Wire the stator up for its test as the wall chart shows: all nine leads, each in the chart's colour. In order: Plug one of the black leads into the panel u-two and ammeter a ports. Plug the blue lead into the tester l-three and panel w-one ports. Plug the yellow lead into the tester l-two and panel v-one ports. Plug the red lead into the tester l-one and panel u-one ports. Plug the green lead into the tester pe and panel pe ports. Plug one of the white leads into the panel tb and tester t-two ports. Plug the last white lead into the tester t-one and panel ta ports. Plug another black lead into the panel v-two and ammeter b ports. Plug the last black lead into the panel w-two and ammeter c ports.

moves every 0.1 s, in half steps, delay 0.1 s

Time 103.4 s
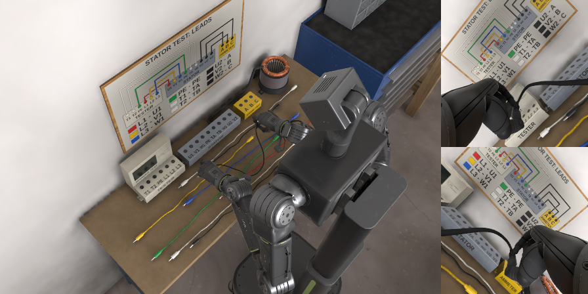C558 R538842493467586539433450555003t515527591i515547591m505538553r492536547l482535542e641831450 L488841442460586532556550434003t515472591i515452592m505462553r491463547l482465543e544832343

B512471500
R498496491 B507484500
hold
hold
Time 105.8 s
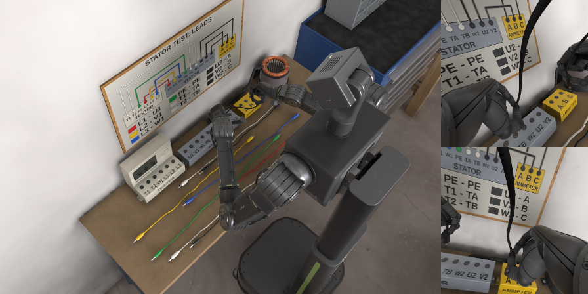C558 R532841522444582496456475586003t515527591i515547591m505538553r492536547l482535542e635833476 L506841502530586542547525415003t515472591i515452591m505462553r491463547l482465543e513832393

R471496548467512513500 L514496555495526464500e444458561
R470502549467512513500 L510502553492524463500e444452561
R469518544471512512500 L500514548490524465500e450448566
R474534538476512511500 L490530543488522469500e468452570
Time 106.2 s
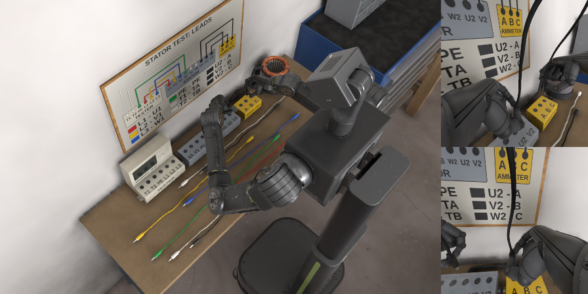C558 R527840530436575483464490593003t515527591i515547591m505538553r492536547l482535542e627833481 L510840512554578531536512408003t515472591i515452591m505462553r491463547l482465543e504825404

R483546523485508507500 L488544530490516477500
R492546509492504503500 L491550515495510486500
R498532501 L497538502
L500518497499500498500
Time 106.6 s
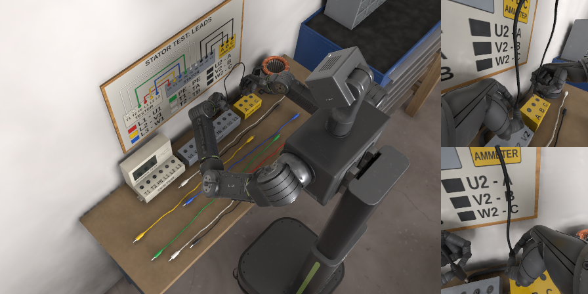C558 R523846536431570478469500595003t515527591i515547591m505538553r492536547l482535542e622834482 L509846518568570520527501404002t515472591i515452591m505462553r491463547l482465543e501819414

hold
hold
hold
Rt501514492
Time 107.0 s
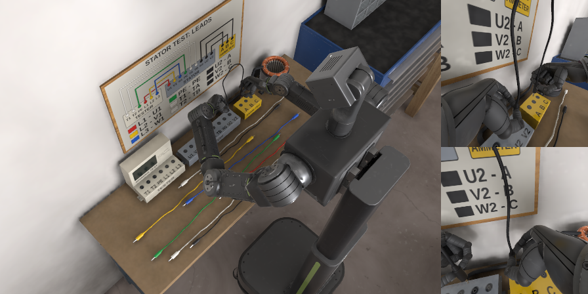C558 R523849536431569478470500595003t515527591i515547591m505538553r492536547l482535542e622834482 L509849518570569519527500404003t515472591i515452591m505462553r491463547l482465543e501819415

R500498497
R499498496 L500498497
hold
hold
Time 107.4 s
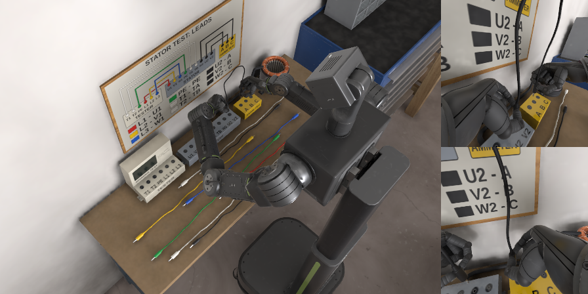C558 R523849536431569478470500595003t515527591i515547591m505538553r492536547l482535542e622834482 L509849519569569519527500404003t515472591i515452591m505462553r491463547l482465543e501819415

Lt500486492
L500498497
hold
R502500499 L500500497
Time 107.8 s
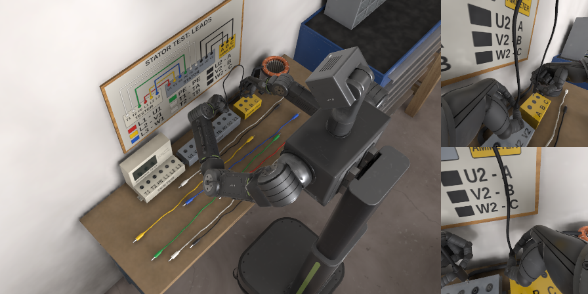C558 R522849535431569478470500595003t515527591i515547591m505538553r492536547l482535542e622834481 L508850519569569519527500404003t515472591i515452591m505462553r491463547l482465543e501819415

R503516500 L498508497
R502534503 L496516498
R502546503 L495520496
R502548503 L495522496
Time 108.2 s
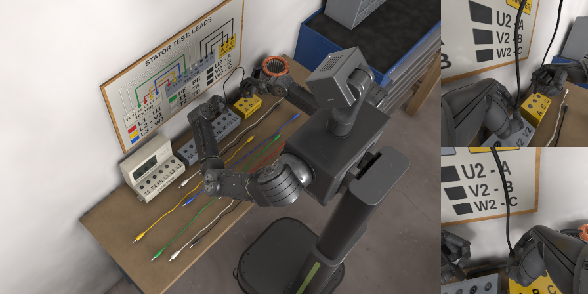C558 R523852536431569478470500595003t515527591i515547591m505538553r492536547l482535542e622834481 L508851518570569519527500404003t514472591i515452591m505462553r491463547l482465543e502819415

R504542502 L495524496
R503534500 L495524496
R502526499 L493524498
R500522497 L493524498
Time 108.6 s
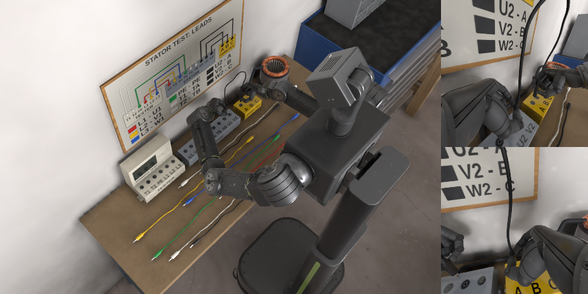C558 R523859537431569478470500595003t515527591i515547591m505538553r492536547l482535542e622834481 L507855518570569519527500404003t514472591i515452591m505462553r491463547l482465543e503819416

R500518497 L493522498
R502514496 L495522496
R502508496 L498514497
hold
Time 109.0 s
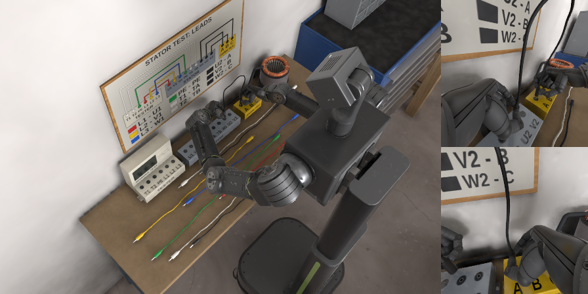C558 R523864537431569478470500595003t515527591i515547591m505538553r492536547l482535542e622834480 L505860518570569519526500404003t514472591i515452591m505462553r491463547l482465543e504819418

hold
hold
hold
hold
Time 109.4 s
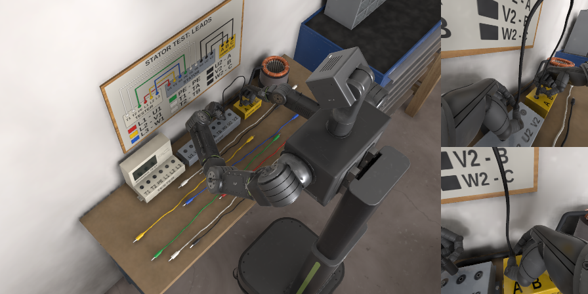C558 R523864537431569479470500595003t515527591i516547591m505538553r492536547l482535542e622834480 L505861518570569519527500404003t514472591i515452591m505462553r491463547l482465543e504819418

hold
L502506499
L503512498
L503516498
L502514499
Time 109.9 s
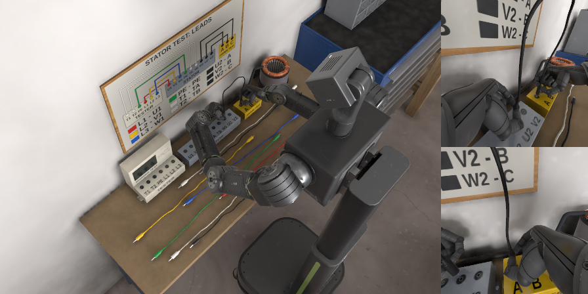C558 R523864537431569479470500595003t515527591i516547591m505538553r492536547l482535542e622834480 L505862518569569519527500404003t514472591i515452591m505462553r491463547l482465543e504819418

L502510499
hold
hold
hold
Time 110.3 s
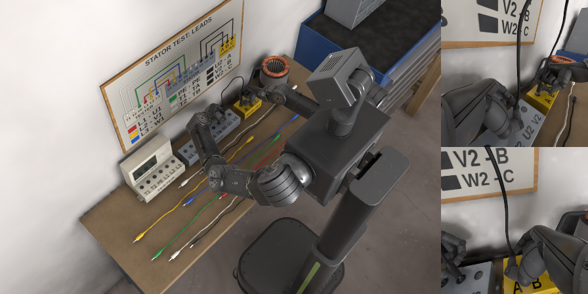C558 R523864537431569479470500595003t515527591i516547591m505538553r492536547l482535542e622834480 L506864518570569519527500404003t514472590i515452591m505462553r491463547l482465543e505819419

hold
R500504497t501521487i504482486 Lt502480488i504518487m500501500
R500508497499500498500t502524484i505479483 L503506498t503477485i505520484
R500512497i505478482 L504510499t503476484i505522483
R499516498t502525483 L504514499
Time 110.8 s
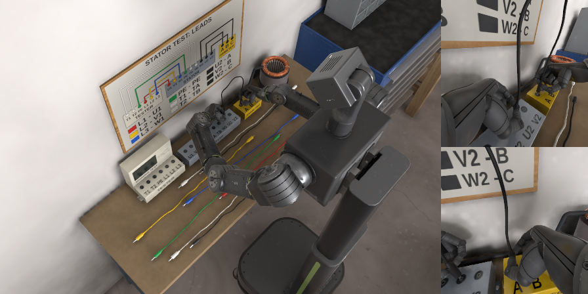C558 R523864537431569479470500595003t515527591i516547591m505538553r492536547l482535542e622834480 L506864518569569519527500404002t514472590i516452591m505462553r491463547l482465543e505819419

R499516498 L502516499
R499516498 L502512499
R500518497 L502516499
R499522498 L502518499
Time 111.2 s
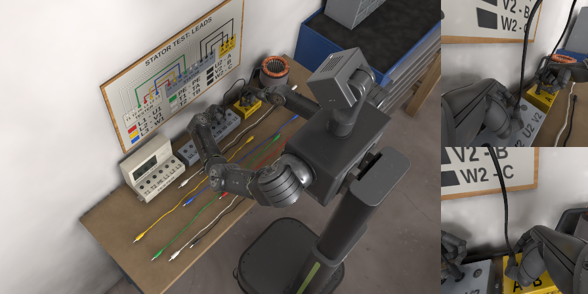C558 R523866536431569478470500595003t515527591i516547591m505538553r492536547l482535542e622834480 L506866518569569519527500404002t515472591i516452592m505462553r491463547l482465543e506818420

R499526498 L502522499
R497524500 L502524499
R499524498t503525482i504479484 L503520500
R499522498
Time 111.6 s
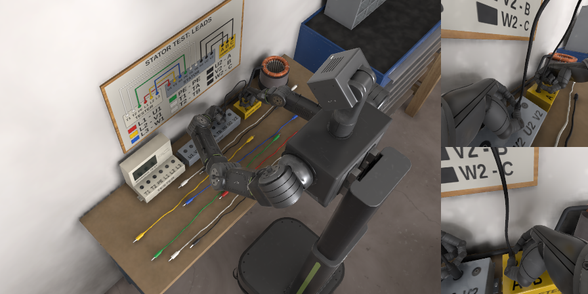C558 R523867536431569479470500595003t515527591i516547591m505538553r492536547l482535542e621834481 L506867518569569519527500404002t515472591i516452591m505462553r491463547l482465543e506818421

hold
Lt503476483
hold
hold
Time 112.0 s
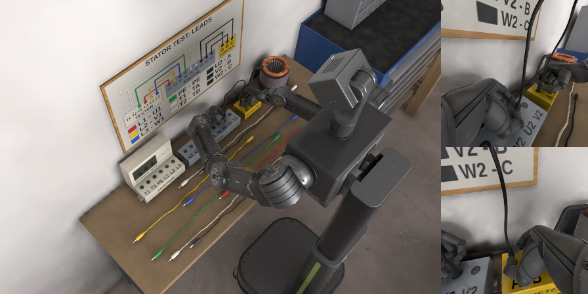C558 R523868536431569479470499595003t517527591i516547591m505538553r492536547l482535542e621834481 L506867518569569520527501404002t515472591i516452591m505462553r491463547l482465543e506818422

R499510498t500514493i502488493 L502506499t501486493i502512493
R499502498t499500500i500499500 L502498499t499500500i500501500
R499500498t500499500i500501500 L500496500t500501500i500499500
Rt500498500i500502500 Lt500502500i500498500
R500496497t500498500i500503500 Lt500503500i500497500
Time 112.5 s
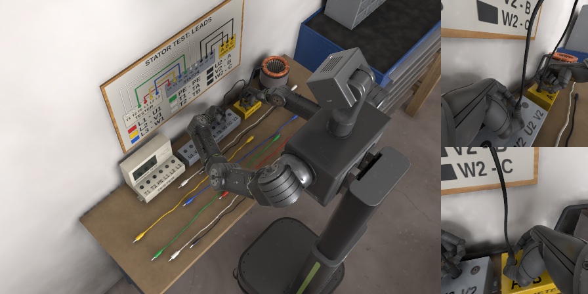C558 R523868537432570478470500595004t517526591i516547591m505538553r492536547l482535542e622834480 L505868518569569519527500404002t515472591i516453592m505462553r491463547l482465543e506818421

R502494496t500497500i500503500 L502492496t500503500i500497500
R506488498t500496500i500504500 L495482494t500504500i499496500
R510478500t500498500i500504500m500499502r500500501l500500501 L487466493t500502500i499496500m500501502r500500501l500500501
R518462504t498501500i499503500m500499505r500499503l500499504 L479442489501500502500t499500500m500501506r500502505l500502504
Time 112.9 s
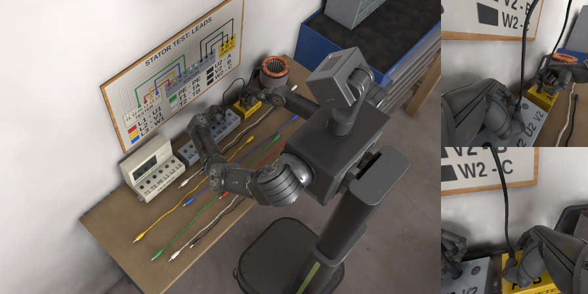C558 R523868537432570478470500595009t517523591i516551591m505538553r492536547l482535542e622834480 L505866518569569519527500404008t515476591i516449591m505462553r491463547l482465543e506819420

R522444503t498503500m500498506r500498507l500499503 L481422485502500503500m500502506r500501503l500501503
R526426498506500498500m500499506l500499505 L499410473509496511500m500501506r500502505l501502504
R529416488511498494500m500500505r500500503e529492508 L520412457513492520500t500499500m500500504r500500503l500500502
R534422476519494488500t499501500r500500502l501499503 L518434435516488531500m500499503r500500502l500500502
